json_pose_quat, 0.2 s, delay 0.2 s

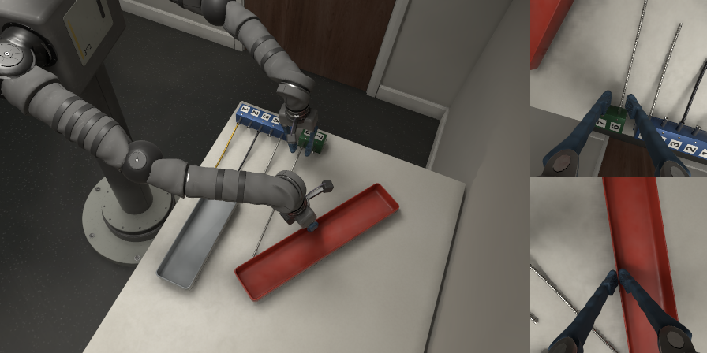R 788 -240 850, 31 21 -93, 76 -65 10, 2. L 705 -27 890, 16 -1 -99, -98 10 -16, 28. Camera 782 -810 1998, -12 51 -85, 96 27 3
{"right": {"position": [0.788, -0.240, 0.850], "rotation": [0.030, -0.888, -0.419, -0.186], "gripper": 0.002}, "left": {"position": [0.705, -0.027, 0.890], "rotation": [0.053, -0.669, 0.739, -0.058], "gripper": 0.028}}

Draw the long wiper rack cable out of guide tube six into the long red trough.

{"right": {"position": [0.784, -0.238, 0.852], "rotation": [0.035, -0.877, -0.442, -0.185], "gripper": 0.000}, "left": {"position": [0.706, -0.027, 0.890]}}
